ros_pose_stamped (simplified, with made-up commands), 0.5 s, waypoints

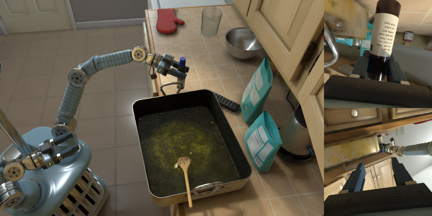R 335 30 953, 51 86 0, -86 51 0, 60. L 624 515 1040, 96 11 -25, -12 99 1, 40. Camera 902 -344 1820, -27 60 -75, 91 42 0
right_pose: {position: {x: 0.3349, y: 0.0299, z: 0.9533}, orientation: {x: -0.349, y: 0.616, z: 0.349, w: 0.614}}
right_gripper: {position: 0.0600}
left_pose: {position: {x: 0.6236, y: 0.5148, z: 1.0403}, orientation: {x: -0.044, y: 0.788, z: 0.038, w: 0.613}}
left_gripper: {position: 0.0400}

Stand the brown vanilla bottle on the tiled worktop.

right_pose: {position: {x: 0.3346, y: 0.0300, z: 0.9535}, orientation: {x: -0.349, y: 0.616, z: 0.349, w: 0.614}}
left_pose: {position: {x: 0.6444, y: 0.5261, z: 1.0191}, orientation: {x: -0.066, y: 0.783, z: 0.051, w: 0.616}}
left_gripper: {position: 0.0007}
